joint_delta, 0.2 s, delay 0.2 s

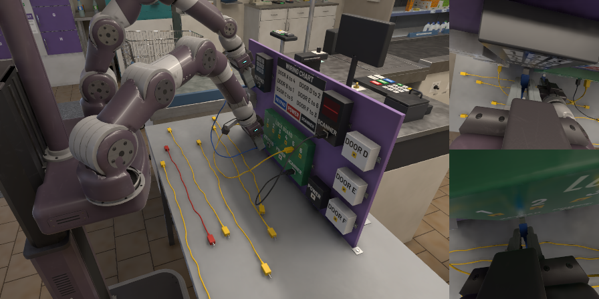R joints -32 58 8 74 -37 22 65, 574 76 945, 42 0 -91, -1 -100 0, 16. L joints -1 21 13 90 -1 31 0, 574 185 1152, 42 0 -91, -1 -100 -1, 16. Torso joints 797. Base. Camera 107 -747 1537, 31 78 -55, 93 -37 0

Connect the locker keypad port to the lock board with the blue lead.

R503508493492512505484484 L502507498492501504497484 B500500500
